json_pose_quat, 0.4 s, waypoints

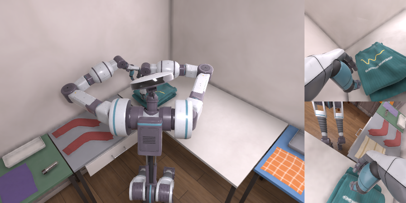R 542 68 170, 36 -33 -87, -64 59 -49, 35, tips 21 30 153, 30 86 154, 6 86 154. L 720 213 215, 5 -3 -100, -74 67 -5, 35, tips 22 -30 153, 30 -85 154, 6 -86 155. Base. Camera -788 -133 1292, 74 10 -66, 9 -99 -5
{"right": {"position": [0.542, 0.068, 0.170], "rotation": [0.101, -0.391, 0.885, -0.234], "gripper": 0.035, "thumb": [0.021, 0.030, 0.153], "index": [0.030, 0.086, 0.154], "middle": [0.006, 0.086, 0.154]}, "left": {"position": [0.720, 0.213, 0.215], "rotation": [0.015, -0.404, 0.914, -0.021], "gripper": 0.035, "thumb": [0.022, -0.030, 0.153], "index": [0.030, -0.085, 0.154], "middle": [0.006, -0.086, 0.155]}, "base": [0.000, 0.000, 0.000]}

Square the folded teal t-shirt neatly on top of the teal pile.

{"right": {"position": [0.539, 0.085, 0.102], "rotation": [0.127, -0.385, 0.869, -0.285], "gripper": 0.036}, "left": {"position": [0.690, 0.238, 0.124], "rotation": [0.110, -0.391, 0.881, -0.241], "gripper": 0.036}}
